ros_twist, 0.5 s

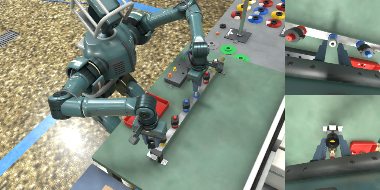R 494 -333 154, 0 0 -100, -97 -23 0, 31. L 495 35 112, 0 0 -100, 2 -100 0, 28. Base. Camera 829 -722 986, -44 50 -74, 82 56 -11

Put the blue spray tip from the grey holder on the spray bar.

right_twist: {linear: {x: 0.000, y: 0.000, z: 0.000}, angular: {x: 0.00, y: 0.00, z: 0.00}}
right_gripper: {position: 0.000}
left_twist: {linear: {x: -0.087, y: 0.129, z: 0.058}, angular: {x: 0.00, y: 0.00, z: 0.00}}
left_gripper: {position: 0.028}
cmd_vel: {linear: {x: 0.000, y: 0.000}, angular: {z: 0.000}}
